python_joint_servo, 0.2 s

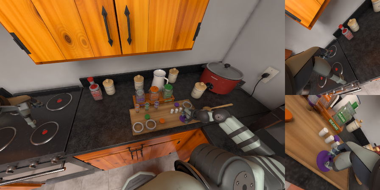R joints 130 126 46 121 53 33 -86, 331 -476 29, 0 0 -100, 94 -33 0, 17, tips 13 23 104, 20 52 105, 5 53 106, -8 34 54. L joints 169 35 31 118 47 -16 -19, 472 230 351, 0 0 -100, -100 0 0, 81, tips 13 10 103, 18 -89 104, 3 -89 105, -11 -90 102. Torso joints 825. Base. Camera 124 -36 669, 62 -29 -73, -43 -90 0
right.servo_j([2.277, 2.196, 0.811, 2.107, 0.928, 0.576, -1.503])
right.gripper.move(0.017)
right.move_thumb(0.013, 0.023, 0.104)
right.move_index(0.020, 0.052, 0.105)
right.move_middle(0.005, 0.053, 0.106)
right.move_ring(-0.008, 0.034, 0.054)
left.servo_j([2.958, 0.609, 0.532, 2.068, 0.828, -0.281, -0.323])
left.gripper.move(0.081)
left.move_thumb(0.013, 0.010, 0.103)
left.move_index(0.018, -0.089, 0.104)
left.move_middle(0.003, -0.089, 0.105)
left.move_ring(-0.011, -0.090, 0.102)
torso.move(0.825)
base.move(0.000, 0.000, 0.000)

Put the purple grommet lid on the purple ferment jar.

right.servo_j([2.267, 2.185, 0.842, 2.119, 0.959, 0.567, -1.472])
right.gripper.move(0.001)
right.move_thumb(0.014, 0.036, 0.101)
right.move_index(0.019, 0.046, 0.104)
right.move_middle(0.005, 0.048, 0.104)
right.move_ring(-0.008, 0.034, 0.052)
